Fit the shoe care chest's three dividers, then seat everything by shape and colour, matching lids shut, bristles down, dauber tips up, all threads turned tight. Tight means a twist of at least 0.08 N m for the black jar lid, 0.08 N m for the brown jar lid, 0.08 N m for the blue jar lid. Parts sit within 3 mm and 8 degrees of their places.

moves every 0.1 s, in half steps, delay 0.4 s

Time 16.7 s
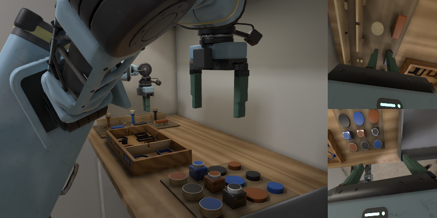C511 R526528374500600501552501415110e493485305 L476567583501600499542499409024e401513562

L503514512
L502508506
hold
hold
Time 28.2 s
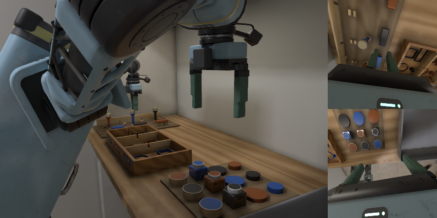C511 R526528374500600501552501415110e493485305 L462562566501600499542499409024e385511562

L495528597
L497540587
L499546574
L500538549503500501500
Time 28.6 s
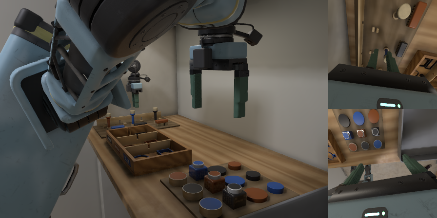C511 R526528374500600501552501415110e493485305 L461563589501600499542499409024e387511563

L501524525
L503514512
L502508506
L501504502
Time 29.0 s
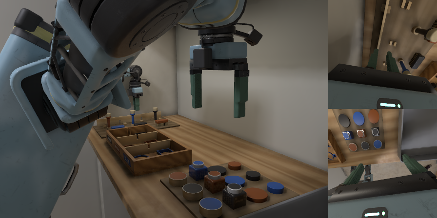C511 R526528374500600501552501415110e493485305 L459572607501600499542499409024e395514563

hold
hold
hold
hold
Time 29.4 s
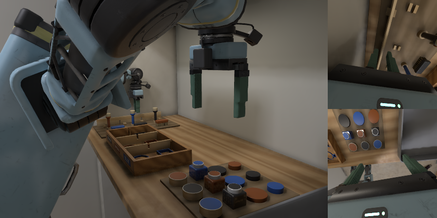C511 R526528374500600501552501415110e493485305 L460574609500600500542500409024e398516563

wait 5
L502514499500500500506
L502528499
L500538500
L500538500
L500526500
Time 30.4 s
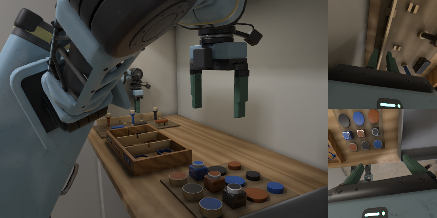C511 R526528374500600501552501415110e493485305 L460575609500600500542500409024e398516563

L500514500
hold
hold
hold
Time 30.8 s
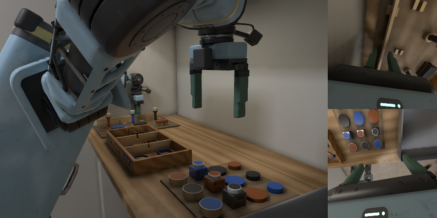C511 R526528374500600501552501415110e493485305 L460582609500600500542500409030e398518563

L500500500500500500470
hold
hold
hold
hold
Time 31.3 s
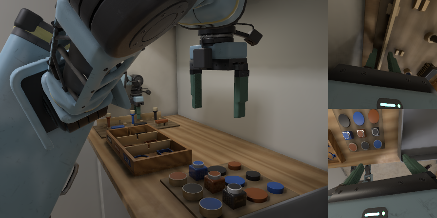C511 R526528374500600501552501415110e493485305 L460583609500600500542500409030e399519563

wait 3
L500484500
L502464499
L502438493500502500500
L502420484500506500500
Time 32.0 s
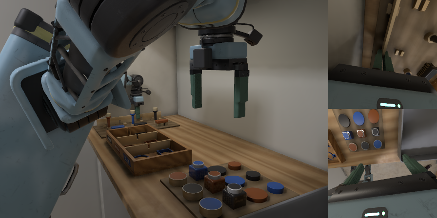C511 R526528374500600501552501415110e493485305 L460583609500600500542500409005e399519563

L506416466500512500500e481464501
L510422443500520500500e478464498
L511436425498526501500
L513452413498530501500
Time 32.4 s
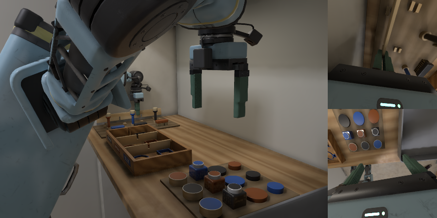C511 R526528374500600501552501415110e493485305 L460576608500600500542500409005e398517563

L517468405498532501500
L516482399498534501500
L517494397498536501500
L519498394500536500500
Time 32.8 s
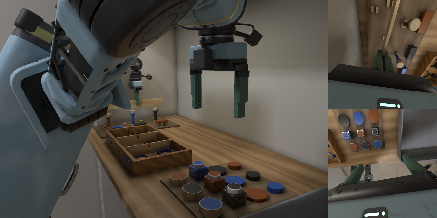C511 R526529374500600501552501415110e493485305 L462559597501600500529500404005e393510563

L518502392498536501500e508492499
L517502395498538501500e516486498
L519500394498538501500
L519500394498536501500
